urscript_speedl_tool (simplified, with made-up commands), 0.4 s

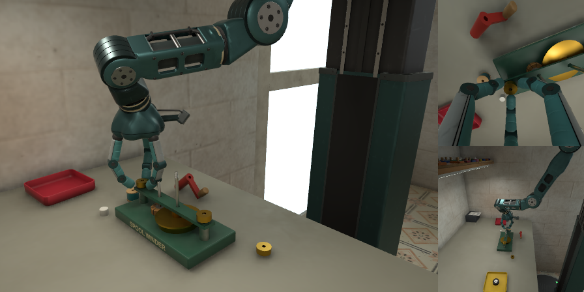R -155 264 603, -1 100 -1, -11 -1 -99, 30, tips 0 -23 153, 20 12 152, -20 12 152. Base. Camera 340, 0 31 95, 100 0 0

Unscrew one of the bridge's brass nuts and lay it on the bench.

speedl(in_tool([-0.001, 0.000, 0.005, 0.00, -0.01, 0.47]), a=5)
rq_move(243)
set_thumb([0.000, 0.003, -0.002])
set_index([-0.006, -0.003, -0.002])
set_middle([0.005, -0.003, -0.002])
set_base([0.000, 0.000, 0.000])
